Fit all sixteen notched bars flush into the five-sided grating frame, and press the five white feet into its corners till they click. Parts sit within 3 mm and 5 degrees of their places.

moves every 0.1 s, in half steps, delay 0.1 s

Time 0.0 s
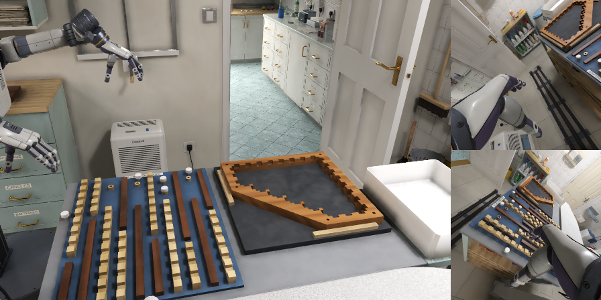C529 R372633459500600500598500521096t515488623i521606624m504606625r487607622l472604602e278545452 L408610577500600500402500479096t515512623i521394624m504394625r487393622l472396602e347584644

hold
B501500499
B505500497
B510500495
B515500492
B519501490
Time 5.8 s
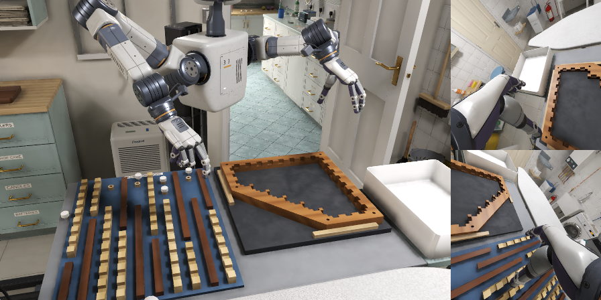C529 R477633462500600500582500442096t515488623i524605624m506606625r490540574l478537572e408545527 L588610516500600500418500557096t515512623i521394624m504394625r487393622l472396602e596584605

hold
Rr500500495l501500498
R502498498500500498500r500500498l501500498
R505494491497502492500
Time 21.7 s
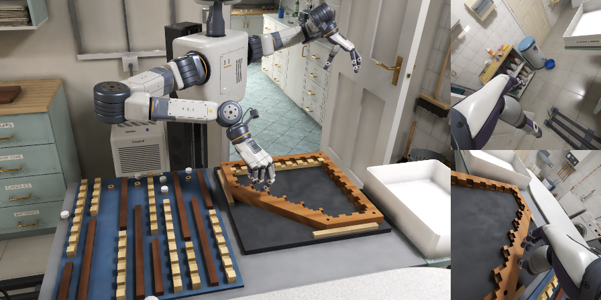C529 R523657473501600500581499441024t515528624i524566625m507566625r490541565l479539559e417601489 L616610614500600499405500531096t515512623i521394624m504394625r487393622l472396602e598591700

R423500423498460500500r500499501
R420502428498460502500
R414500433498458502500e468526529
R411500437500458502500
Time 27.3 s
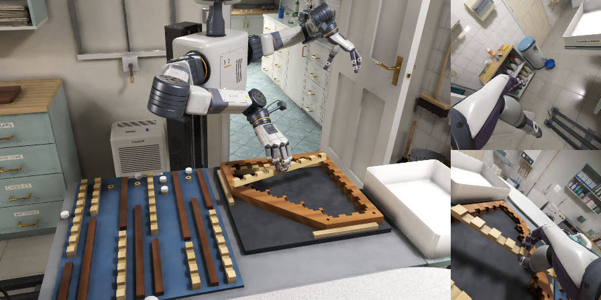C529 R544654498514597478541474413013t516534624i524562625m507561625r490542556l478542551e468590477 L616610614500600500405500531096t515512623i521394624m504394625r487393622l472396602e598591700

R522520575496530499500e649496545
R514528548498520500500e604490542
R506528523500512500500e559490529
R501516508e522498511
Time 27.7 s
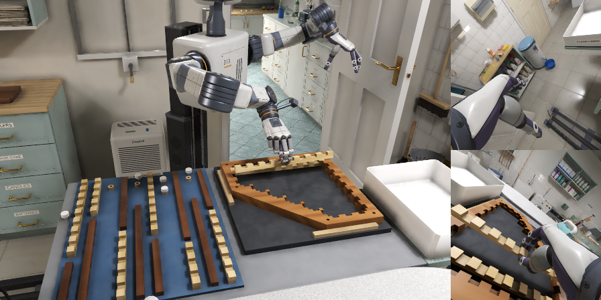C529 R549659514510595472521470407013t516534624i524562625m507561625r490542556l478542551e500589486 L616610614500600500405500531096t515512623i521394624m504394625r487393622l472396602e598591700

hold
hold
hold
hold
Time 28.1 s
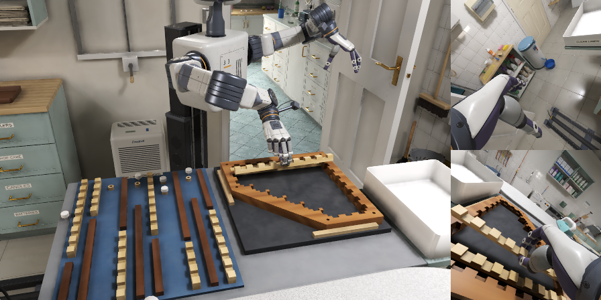C529 R549660514510596472520471407013t516534624i524562625m507561625r490542556l478542551e501589486 L616610614500600500405500531096t515512623i521394624m504394625r487393622l472396602e598591700

R498504500498500500500
R494508501496498501500
R494510501
R496510501496498501500i498491497r500501499
R498510500
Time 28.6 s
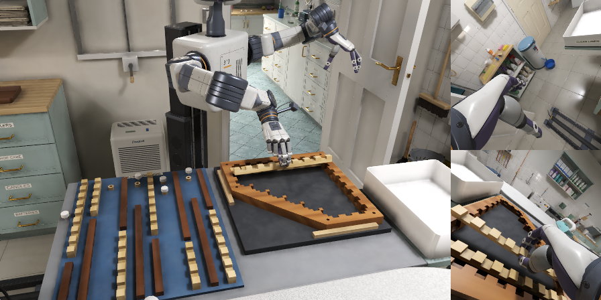C529 R548661514510595471521469407013t516534624i524562625m507561625r490542556l478542551e502590487 L616610614500600500405500531096t515512623i521394624m504394625r487393622l472396602e598591700

R498510500
R496506499
R494504499500500502500
R496504499499500504500
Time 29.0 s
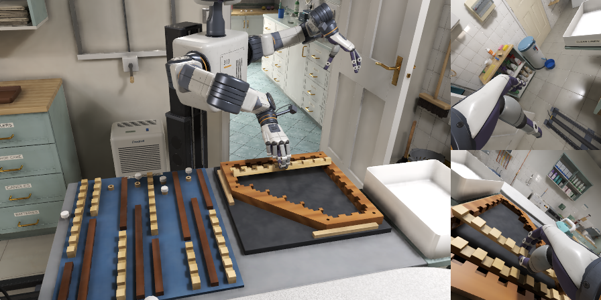C529 R548663514510595469522468408013t516534624i523562625m507561625r490543556l478542551e502591487 L616610614500600500405500531096t515512623i521394624m504394625r487393622l472396602e598591700

R500506500499500504500
R500506502499500504500
R501502504
R499500508502500502500
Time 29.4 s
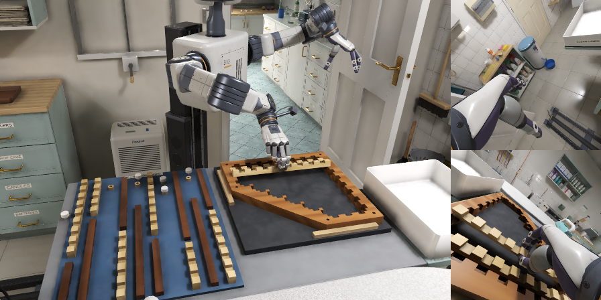C529 R547664514507595469522468408013t516534624i523562625m507561625r490543556l478542551e503592487 L616610614500600500405500531096t515512623i521394624m504394625r487393622l472396602e598591700

R499500506509500503500
R500500500523500504500
R501502494533500507500e443486475
R500504490535500507500
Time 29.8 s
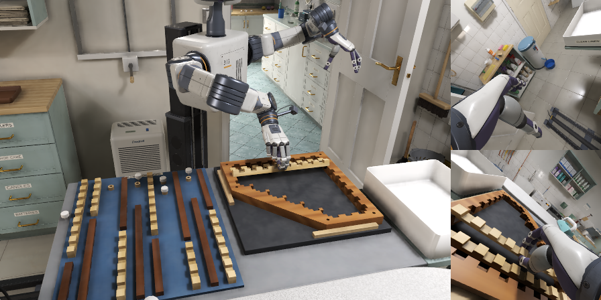C529 R547664515505598478523478405013t515534623i523562625m507562625r490543556l478542551e497591485 L616610614500600500405500531096t515512623i521394624m504394625r487393622l472396602e598591700

R502506489529500505500
R501508494519500505500
R499510496511500502500
R500512498
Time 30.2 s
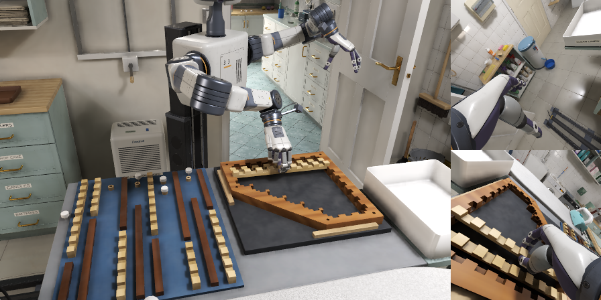C529 R547666514501600496524496403013t516534623i523562625m507562625r490543556l478542551e490591482 L616610614500600500405500531096t515512623i521394624m504394625r487393622l472396602e598591700

R500512498502500500500
R498512500
R498510500t501516495m499491497
hold
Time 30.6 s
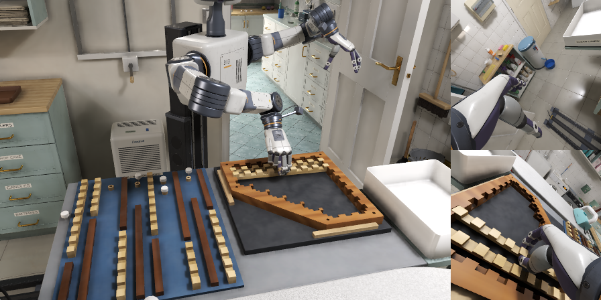C529 R547668514501600497524497403013t516534623i523562625m507561625r490543556l478542551e490592481 L616610614500600500405500531096t515512623i521394624m504394625r487393622l472396602e598591700

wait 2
Rt501512496i499493498m500494497
R500500500t500504499i500498499m500498499
Rt500499500i500501500m500501500
Rt500497500i500503500m500503500
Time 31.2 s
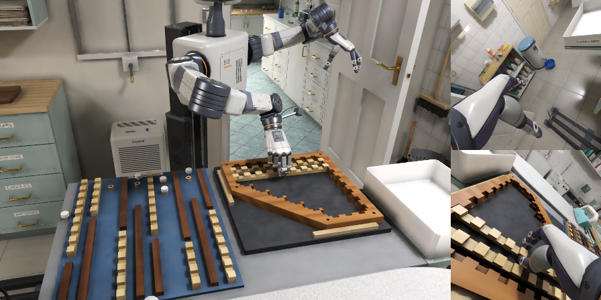C529 R547669514501600497524497403014t515533624i523562625m506562625r490543556l478542551e490592481 L616610614500600500405500531096t515512623i521394624m504394625r487393622l472396602e598591700

Rt500497500i500503500m500503500
hold
Rt500498500i500499500m500502500r500499502l500500502
R500498500t500498500i500500501r500498504
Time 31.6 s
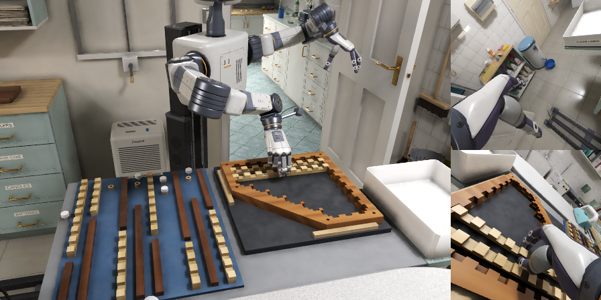C529 R547669514501600497524497403021t515530624i523565625m506565625r490543556l478542551e490592481 L616610614500600500405500531096t515512623i521394624m504394625r487393622l472396602e598591700

R500494500r500497505l501498505
R500478500i500501500r500499506l500499503
R497462496500498500500t500499500i500501500r500500504l501497504
R482450475500492500500r500501504l501498503e446466488
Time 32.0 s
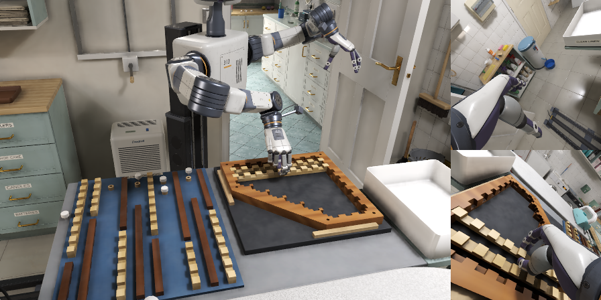C529 R547666514501600497524497403022t515528624i523565625m506566625r490540562l478540556e490592481 L616610614500600500405500531096t515512623i521394624m504394625r487393622l472396602e598591700

R462450449500484500500r500500502l501499503e398468480
R442464426500476500500r500500502e351484477
R430482414500470500500e328508489
R425494409500468502500
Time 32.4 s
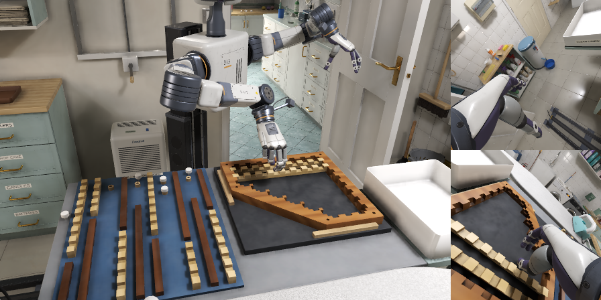C529 R537657501501600498538497408023t515528624i523566625m506566625r490541565l479539559e462587478 L616610614500600499405500531096t515512623i521394624m504394625r487393622l472396602e598591700

R425498411500468502500
R422500415500468500500l500500501
R416500420500468500500
R411500423500468500500r500499501
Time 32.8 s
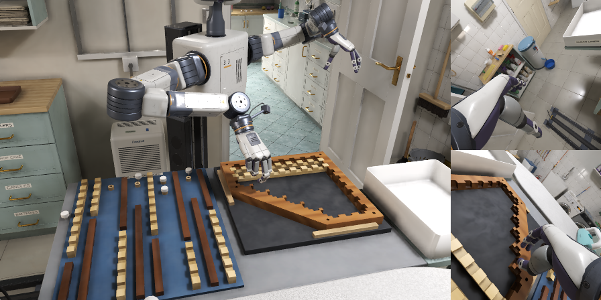C529 R521657483501600499558499419023t515528624i523566625m506566625r490541566l479539560e425597485 L616610614500600499405500531096t515512623i521394624m504394625r487393622l472396602e598591700

R407500428500468500500
R402500435500468500500e389566593
R401502441500468500500e407560592
R396502448500466500500e425550589
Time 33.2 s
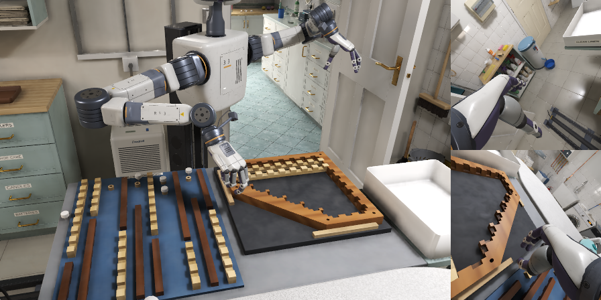C529 R505657471501600500573499432023t515528624i523566625m506566625r490540566l479539560e406607498 L616610614500600499405500531096t515512623i521394624m504394625r487393622l472396602e598591700

R393502454498466502500e442538580
R390500459498466502500e453528572
R391500465500466500500e464528565
R388500471500468500500e473526557
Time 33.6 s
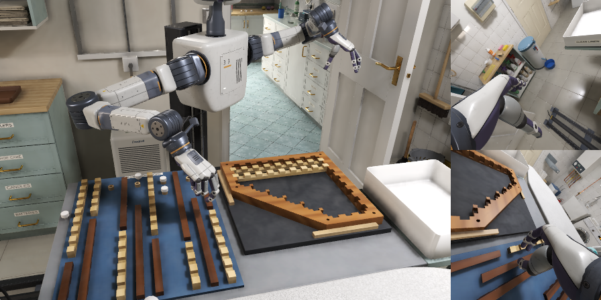C529 R483657462501600500587499450023t515528624i523566625m506566625r490540566l479539560e393616515 L616610614500600499405500531096t515512623i521394624m504394625r487393622l472396602e598591700

R387500477500468502500e479522548
R386500484500468502500e484516539
R387502488500470502500e487514534
R385502492500470502500e490512528
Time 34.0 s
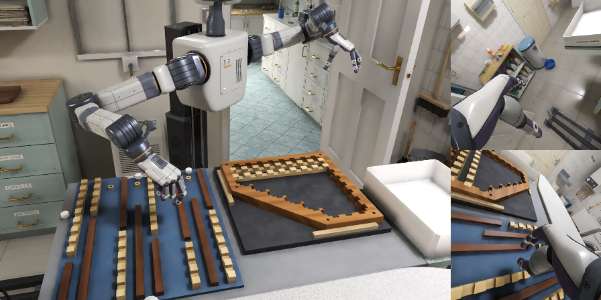C529 R457657457501600500596499473023t515528624i523566625m506566625r490540566l479539560e388621527 L616610614500600500405500531096t515512623i521394624m504394625r487393622l472396602e598591700

R386500498500470502500e493508521
R383500502500472502500
R386500506500472502500
R386502510500472502500
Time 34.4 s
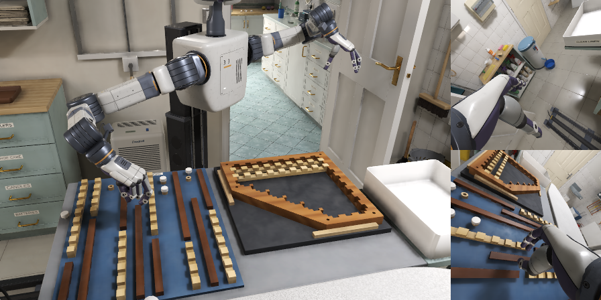C529 R433657457501600500600499493023t515528624i523566625m506566625r490540566l479539560e386622532 L616610614500600500405500531096t515512623i521394624m504394625r487393622l472396602e598591700

R388502512500474502500
R387504514501474504500e496490503
R385508516501474504500e496484501
R395516517500476502500e493468497
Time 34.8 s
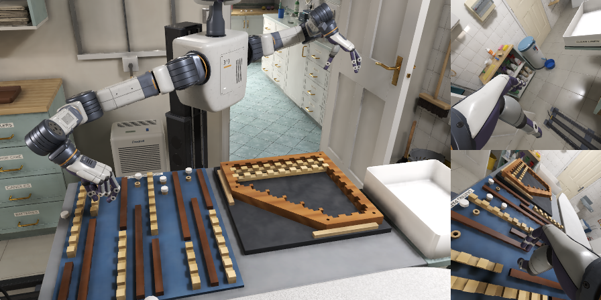C529 R410658460501600500599499511023t515528624i523566625m506566625r490540566l479539560e385620533 L616610614500600500405500531096t515512623i521394624m504394625r487393622l472396602e598591700

R407526515500480502500e493458491
R435534508501486504500e495460493
R462534504501490504500
R486522502
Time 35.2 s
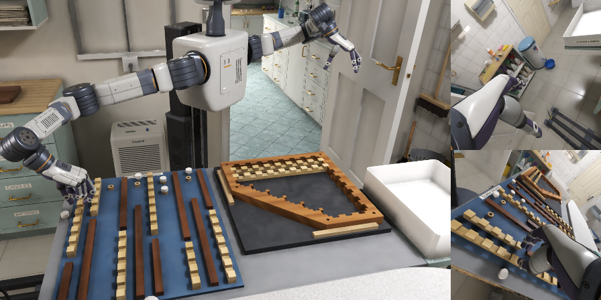C529 R396664462501600500598499522023t515528624i523566625m506566625r490540566l479539560e384614532 L616610614500600500405500531096t515512623i521394624m504394625r487393622l472396602e598591700

R496510501
hold
hold
hold
R500512500
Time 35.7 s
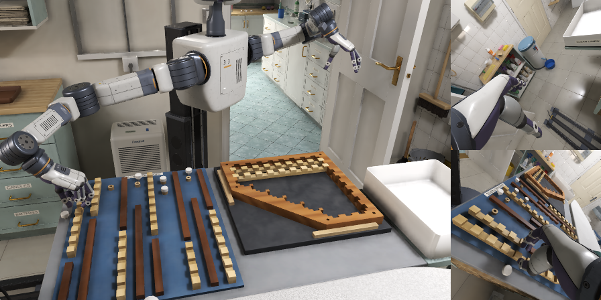C529 R395665462500600500597500522023t515528624i523566625m506566625r490540566l479539560e384614532 L616610614500600500405500531096t515512623i521394624m504394625r487393622l472396602e598591700

R500526500
R500532500
R500530500t500503500i500495500m500495500
R500520500
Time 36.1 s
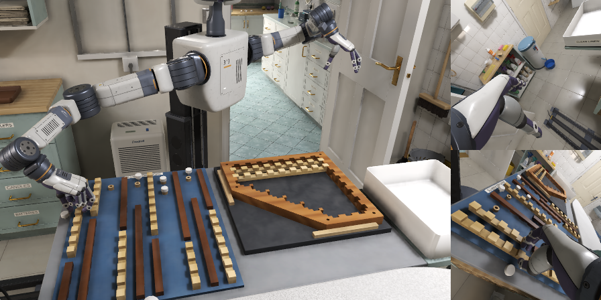C529 R395670462500600500597500522022t515528624i523565626m506565625r490540566l479539560e384616531 L616610614500600500405500531096t515512623i521394624m504394625r487393622l472396602e598591700

Rt500503500i500495500
R500504500t500503501i500497500m500501501
Rt500501500m500499500
Rt501509497i499495498m500496498r500501498l500501498
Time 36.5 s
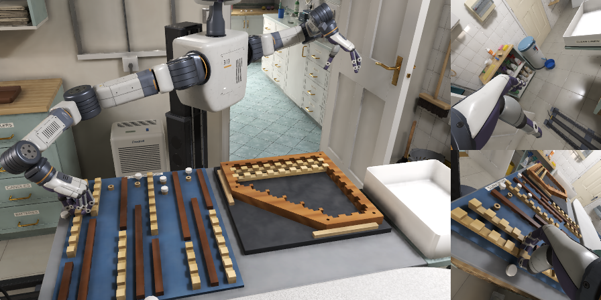C529 R395671462500600500597500522016t515530625i524561626m506561625r490540566l479539560e385616531 L616610614500600500405500531096t515512623i521394624m504394625r487393622l472396602e598591700

Rt501516495i499492497m500492497r500500497l501500497
Rt502518493i499491496m499492496r500500497l501501497
R500490500t502518494i499490497m499491497r500500497l501501497
R500468500r500500497
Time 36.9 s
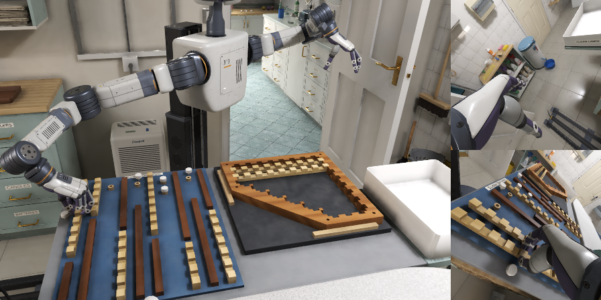C529 R395671462500600500597500522013t515532624i524560625m506560624r490540563l479540557e385616531 L616610614500600500405500531096t515512623i521394624m504394625r487393622l472396602e598591700

R512444498500502500500r500500497l500500498
R529426493500506498500r500500497l500500498
R559428487500514498500
R586448480501520496500r500501497l500501498
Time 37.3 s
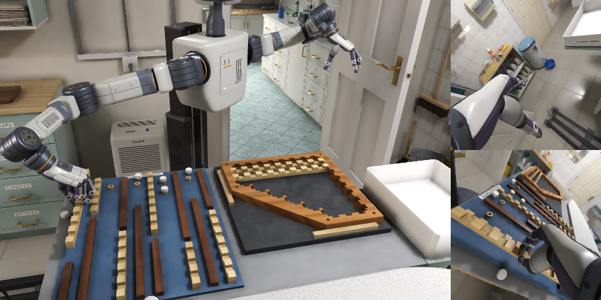C529 R399660461501600500598499520013t515532624i524560625m506560625r490540560l479540554e384613532 L616610614500600500405500531096t515512623i521394624m504394625r487393622l472396602e598591700

R607470475501524494500
R613486472499524494500
R615494474499526494500t501518494r500501498l500501498
R616498476499526494500
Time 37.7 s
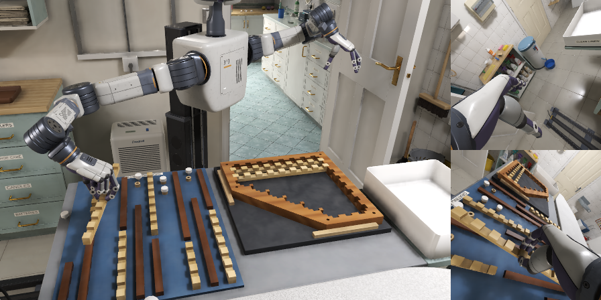C529 R420654456503600500600497503013t515532624i524560625m506560625r490541558l478541553e384613532 L616610614500600500405500531096t515512623i521394624m504394625r487393622l472396602e598591700

R618500479499526494500
R619500483497528494500r499501499
R617500487497528494500
R616500492497528492500e509500480
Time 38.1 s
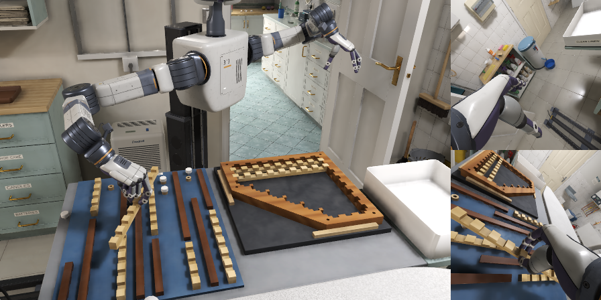C529 R445654453506600499599493484013t515532624i524560625m506560625r490542556l478542551e385613528 L616610614500600500405500531096t515512623i521394624m504394625r487393622l472396602e598591700

R617500496497530492500
R620500501497532492500
R621502507497532494500
R620502513497532494500e521476456
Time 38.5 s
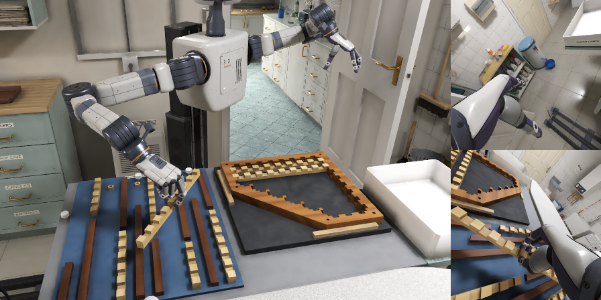C529 R471654452510599495592489461013t515532624i524559625m506560625r489542556l478542551e388609521 L616610614500600500405500531096t515512623i521394624m504394625r487393622l472396602e598591700

R619500520497532492500e525482453
R618500528495532493500e534486446
R615500536495534493500
R612500543495534493500
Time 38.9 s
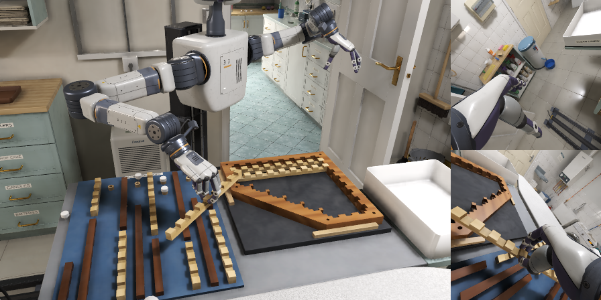C529 R492654457512599491582485445013t515532624i524559625m506560625r489542556l478542551e392607514 L616610614500600500405500531096t515512623i521394624m504394625r487393622l472396602e598591700

R609498549497536492500
R606498554497536492500
R605498562495536493500
R600498569495536493500
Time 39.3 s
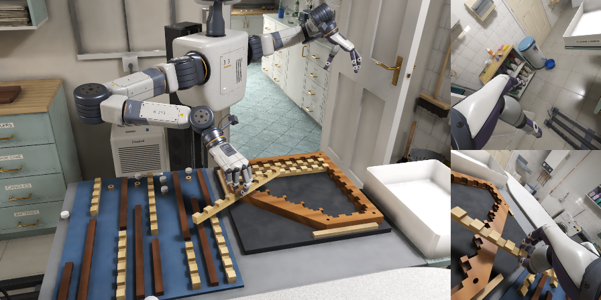C529 R517654469513598485563480425013t515532624i524559625m506560625r489542556l478542551e411602494 L616610614500600500405500531096t515512623i521394624m504394625r487393622l472396602e598591700

R595498576495534495500
R588498581495534495500e672470424
R585500586495534495500e695470441
R579500589495534495500e703478464
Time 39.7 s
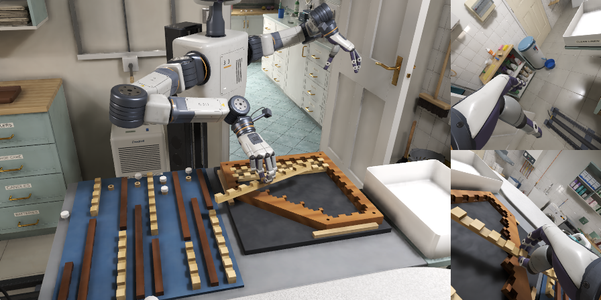C529 R535654485513597478543474413013t515532624i524559625m506560625r489542556l478542551e445597478 L616610614500600500405500531096t515512623i521394624m504394625r487393622l472396602e598591700

R575504591497532496500e703496488
R568510586498530498500e690504512
R556518570498524498500e656502526
R536528547498516498500e610492527
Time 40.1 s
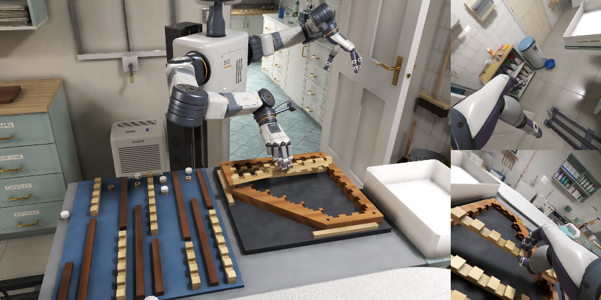C529 R549656502511596473524471407013t515532624i524559625m506560625r489542556l478542551e484596479 L616610614500600500405500531096t515512623i521394624m504394625r487393622l472396602e598591700

R518524523500508500500e555492516
R505512507e524496510
Re505500503
R500500500500500500500
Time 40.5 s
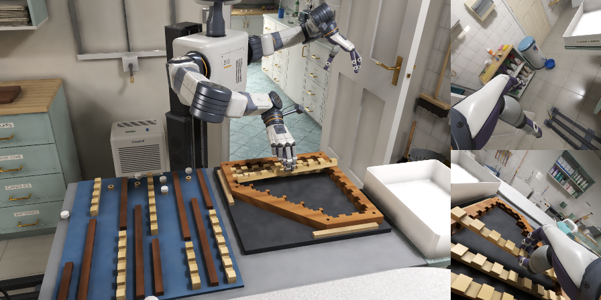C529 R551659505510596472520471407013t515532624i524559625m506560625r489542556l478542551e491595481 L616610614500600500405500531096t515512623i521394624m504394625r487393622l472396602e598591700

hold
R500500500
R500504500498502500500e506496501
R498510500494502501500e517494505
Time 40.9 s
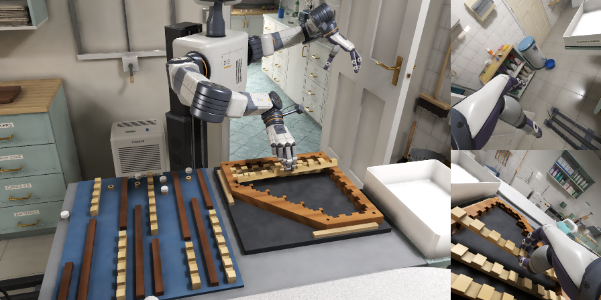C529 R551660505509595472520470407013t515532624i524559625m506560625r489542556l478542551e491595482 L616610614500600500405500531096t515512623i521394624m504394625r487393622l472396602e598591700

R500512502494502501500t503517495r500501500e524492510
R500510502e518490509
R500506500498502502500e509492503
R496502499e505496503
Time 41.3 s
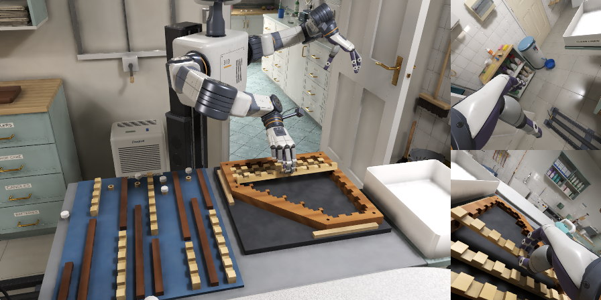C529 R551662505508595469519468407013t516532624i524559625m506559625r490543556l478542551e495593483 L616610614500600500405500531096t515512623i521394624m504394625r487393622l472396602e598591700

R494504499499500504500
R498506498499500504500t501516495i498491497m500493497
R502506500499500504500i498492497
R503506504501500504500
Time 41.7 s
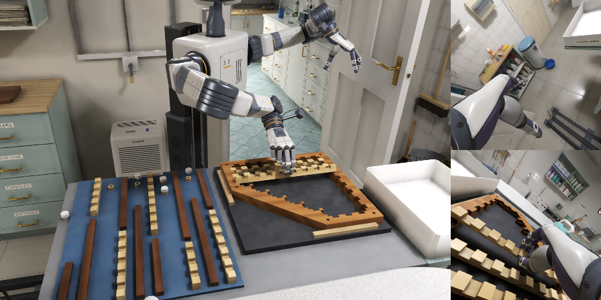C529 R550663504506595468520467408013t516532624i523560625m506560625r490543556l478542551e496594484 L616610614500600500405500531096t515512623i521394624m504394625r487393622l472396602e598591700

R501502506
R499500508502500502500
R499500504512500502500
R499500496527500506500
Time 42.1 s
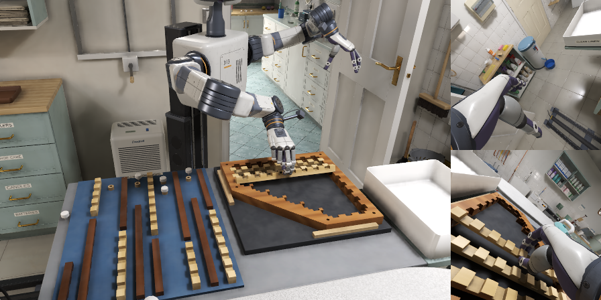C529 R550663506504595469520469407013t515532624i523560625m506560625r490543556l478542551e497594484 L616610614500600500405500531096t515512623i521394624m504394625r487393622l472396602e598591700

R500502490533500507500
R502504488532500507500
R502506489525500504500
R503508493517500503500
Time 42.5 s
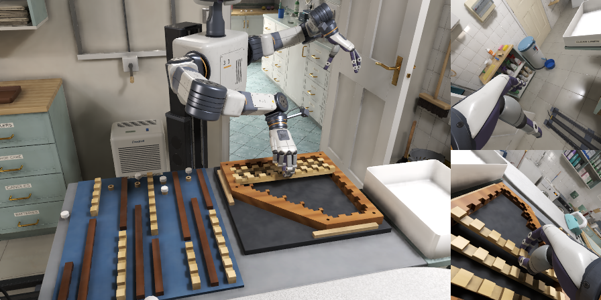C529 R550664504500600492521492403013t515532624i523560625m506560625r490543556l478542551e486593480 L616610614500600500405500531096t515512623i521394624m504394625r487393622l472396602e598591700

R500512498511500502500
R500512498
R500512498i499491497m500491496e500502500
R500510498e504496501
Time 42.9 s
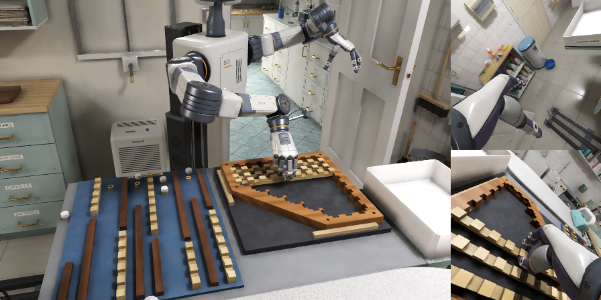C529 R550667504498600497521497402013t515532624i523560625m506560625r490543556l478542551e485595480 L616610614500600500405500531096t515512623i521394624m504394625r487393622l472396602e598591700

R500508500e502500500
hold
hold
hold
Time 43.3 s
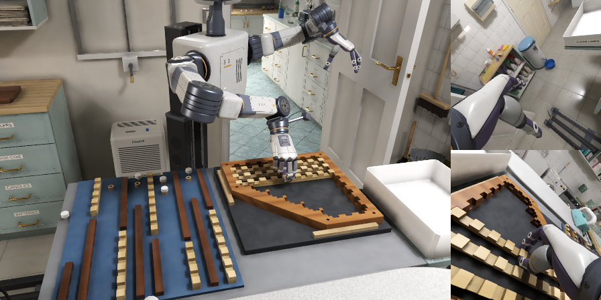C529 R550668504498600496521497402013t515532624i524560625m507560625r490543556l478542551e485595480 L616610614500600500405500531096t515512623i521394624m504394625r487393622l472396602e598591700

Rt501511496i499494498m499494497
Rt500503499i500498499m500498499
Rt500499500i500501500m500501500
Rt500497500i500504500m500504500
Rt500496500i500505500m500505500
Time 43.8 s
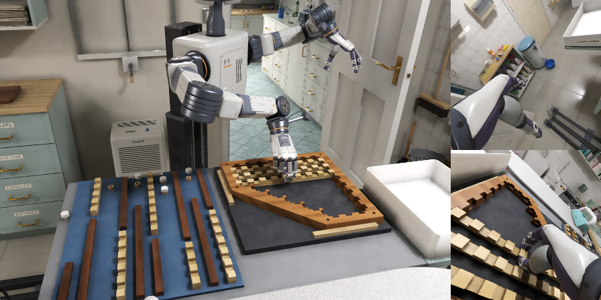C529 R550668504498600496521497402016t515530624i524561625m507561625r490543556l478542551e485595480 L616610614500600500405500531096t515512623i521394624m504394625r487393622l472396602e598591700

Rt500497500
Rt500499500i500503500m500503500r500499502l500499502
Rr500497504l500499503
Rm499501500r500498506l501498506
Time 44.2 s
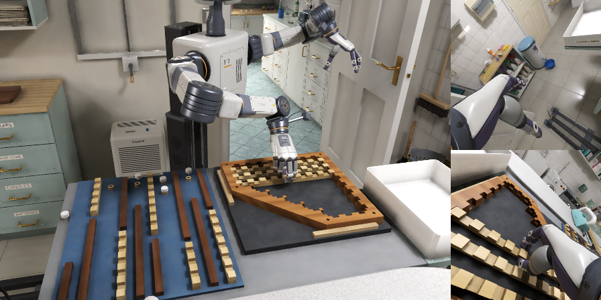C529 R550668504498600496521497402024t515527624i524565625m507566625r490542557l478541552e485595480 L616610614500600500405500531096t515512623i521394624m504394625r487393622l472396602e598591700

Rr500499504l501499504
R500494500l500500503
R500474500r500500502l500500502
R493456495500496500500
